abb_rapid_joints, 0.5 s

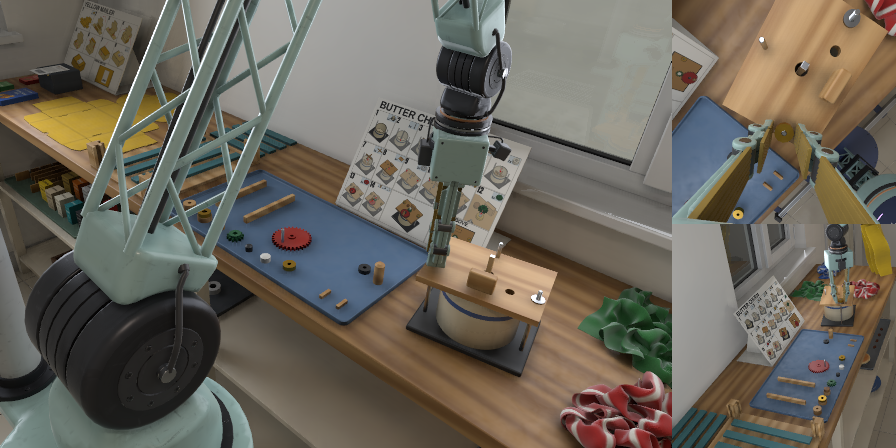R joints 3 26 126 0 28 54, 616 -33 167, 0 0 -100, -84 -54 0, 35. Torso joints 167. Base. Camera -148 -395 716, 67 53 -53, 65 -76 7
MoveAbsJ [3.2,26.0,125.9,-0.1,27.9,53.9], vmax, fine, tool0;
g_MoveTo 35.1;
Set_torso [166.8];
Set_base [0.0,0.0,0.0];

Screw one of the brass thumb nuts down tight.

MoveAbsJ [3.4,26.1,125.9,0.4,27.8,7.5], vmax, fine, tool0;
Set_base [0.0,-0.1,0.0];
